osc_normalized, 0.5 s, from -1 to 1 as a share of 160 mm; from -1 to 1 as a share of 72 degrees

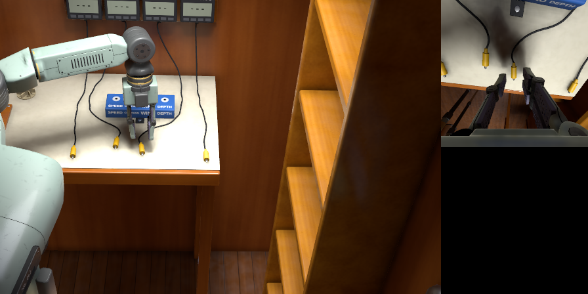R 717 -186 64, -11 -3 -99, 31 -95 0, 32. Camera -551 -512 1206, 74 7 -67, 14 -99 6

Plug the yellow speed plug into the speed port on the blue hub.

[0.003, 0.010, -0.251, -0.001, 0.003, 0.000, 0.55]
